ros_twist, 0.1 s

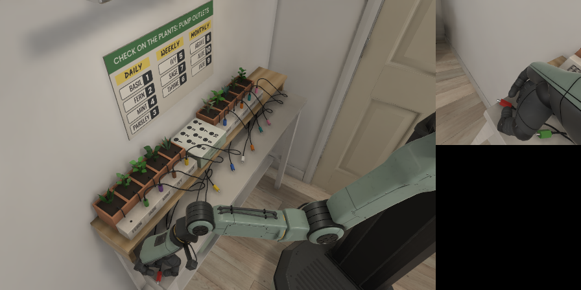R 703 -300 14, 13 17 -98, 80 -59 0, 12, tips 22 34 128, 23 79 130, 8 52 89, -14 49 79. Base. Camera 733 48 884, -39 -57 -72, -83 56 0

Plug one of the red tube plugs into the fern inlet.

twist: {linear: {x: -0.001, y: -0.010, z: -0.015}, angular: {x: 0.00, y: 0.00, z: 0.09}}
gripper: {position: 0.012}
thumb: {thumb_x: 0.000, thumb_y: 0.000, thumb_z: 0.000}
index: {index_x: 0.000, index_y: 0.000, index_z: 0.000}
middle: {middle_x: 0.000, middle_y: 0.000, middle_z: 0.000}
ring: {ring_x: 0.000, ring_y: 0.000, ring_z: 0.000}
cmd_vel: {linear: {x: 0.000, y: 0.000}, angular: {z: 0.00}}
